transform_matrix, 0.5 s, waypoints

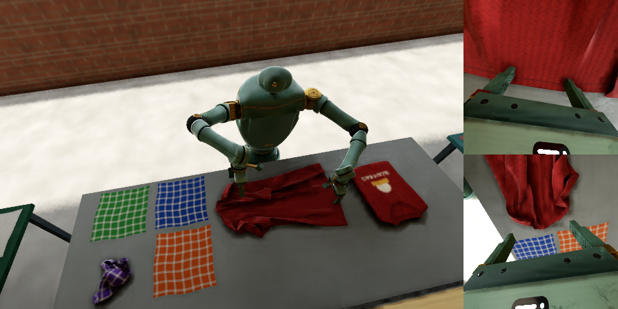R 562 -280 1068, 0 -2 -100, 100 -1 0, 110. L 580 240 815, 0 0 -100, -100 9 0, 100. Base. Camera 1089 -370 1955, -62 8 -78, 18 98 -4
right matrix: 0.008 1.000 0.002 0.562 1.000 -0.008 -0.019 -0.280 -0.019 0.002 -1.000 1.068; gripper: 0.110
left matrix: -0.089 -0.996 0.001 0.580 -0.996 0.089 0.002 0.240 -0.002 -0.001 -1.000 0.815; gripper: 0.100
base: 0.000 0.000 0.000

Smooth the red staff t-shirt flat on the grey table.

right matrix: 0.007 1.000 0.001 0.556 1.000 -0.007 -0.019 -0.250 -0.019 0.001 -1.000 1.044; gripper: 0.088
left matrix: -0.089 -0.996 0.000 0.581 -0.996 0.089 0.002 0.240 -0.002 0.000 -1.000 0.824
